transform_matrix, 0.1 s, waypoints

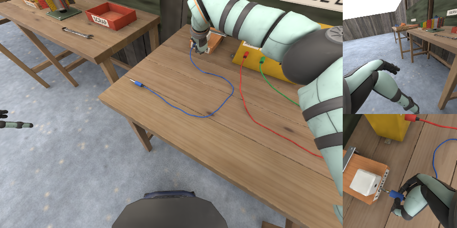R 784 -123 56, 80 24 -55, -38 -52 -76, 4, tips 14 27 90, 15 48 92, 6 38 53. L 427 431 51, 54 -21 -81, -39 -92 -3, 81, tips 13 10 103, 18 -89 104, 3 -89 105. Base. Camera 249 -1 357, 52 -3 -85, -3 -100 1
right matrix: 0.470 -0.376 0.798 0.784 -0.818 -0.524 0.235 -0.123 0.330 -0.764 -0.554 0.056; gripper: 0.004; thumb: 0.014 0.027 0.090; index: 0.015 0.048 0.092; middle: 0.006 0.038 0.053
left matrix: 0.743 -0.393 0.542 0.427 -0.334 -0.919 -0.209 0.431 0.581 -0.025 -0.814 0.051; gripper: 0.081; thumb: 0.013 0.010 0.103; index: 0.018 -0.089 0.104; middle: 0.003 -0.089 0.105
base: 0.000 0.000 0.000

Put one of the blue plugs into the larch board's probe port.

right matrix: 0.473 -0.400 0.785 0.791 -0.827 -0.508 0.240 -0.130 0.303 -0.763 -0.571 0.057; gripper: 0.000; thumb: 0.016 0.036 0.086; index: 0.017 0.039 0.086; middle: 0.006 0.037 0.054
left matrix: 0.739 -0.397 0.544 0.427 -0.337 -0.918 -0.211 0.431 0.583 -0.028 -0.812 0.051
base: 0.001 0.001 0.000
